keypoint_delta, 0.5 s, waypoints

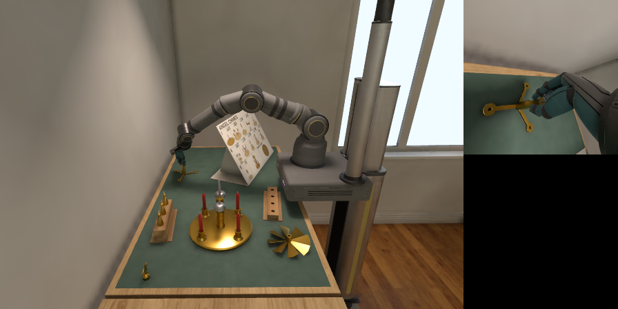R -243 548 1158, 14 99 10, -58 0 81, 10, tips 13 27 104, 20 49 106, 6 50 105. Base. Camera 1414, -1 40 92, 100 1 0

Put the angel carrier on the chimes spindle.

R500497500495500508506500493t501511497i499492498m499494498 B500500500
